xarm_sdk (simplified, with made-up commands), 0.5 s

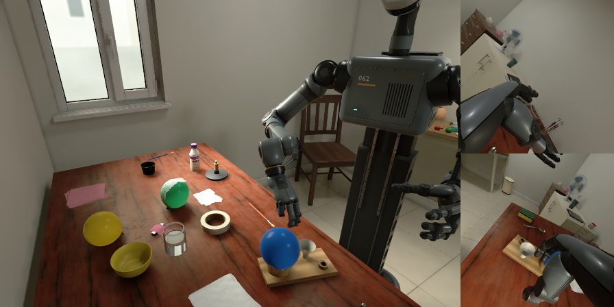R 492 -96 124, -10 3 -99, 53 85 -2, 64, tips 17 6 123, 27 87 125, 6 87 124, -13 41 67. L 508 213 327, 69 -72 0, -72 -69 5, 96, tips 17 13 122, 29 -106 124, 6 -107 125, -18 -107 121. Base. Camera 1113 277 648, -64 -66 -40, -72 70 -1
right.set_servo_cartesian([492.4, -96.1, 124.0, -178.6, -5.7, 147.9])
right.set_gripper_position(569)
right.move_thumb(16.6, 6.1, 123.3)
right.move_index(27.2, 86.7, 124.7)
right.move_middle(5.6, 87.0, 124.2)
right.move_ring(-13.1, 40.6, 66.8)
left.set_servo_cartesian([508.2, 212.7, 327.2, 95.8, -87.4, 38.1])
left.set_gripper_position(850)
left.move_thumb(16.8, 12.6, 122.0)
left.move_index(29.1, -105.9, 123.5)
left.move_middle(5.6, -106.9, 124.6)
left.move_ring(-18.0, -107.0, 121.0)
base.move(0.0, 0.0, 0.0)

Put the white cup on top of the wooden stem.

right.set_servo_cartesian([504.1, -18.1, 115.7, -179.5, -1.0, 167.3])
right.set_gripper_position(572)
right.move_thumb(16.5, 5.8, 123.3)
right.move_index(27.5, 86.9, 124.7)
right.move_middle(5.6, 87.2, 124.2)
right.move_ring(-13.3, 40.5, 66.1)
left.set_servo_cartesian([508.1, 212.8, 327.4, 95.2, -87.4, 38.7])
